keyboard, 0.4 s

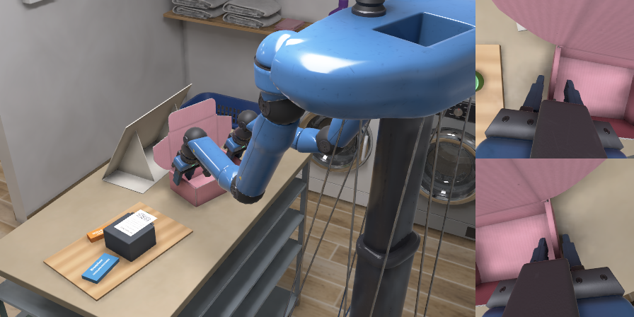R -30 1106 1798, -27 91 31, 76 1 65, 30. L -204 1089 1648, -27 91 33, 76 -1 65, 40. Base. Camera 1169, 0 52 85, 100 1 0

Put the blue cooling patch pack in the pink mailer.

R> r70 w8 i1 q7 j1 z7 L> a35 r45 s63 k4 e10 j2 z7
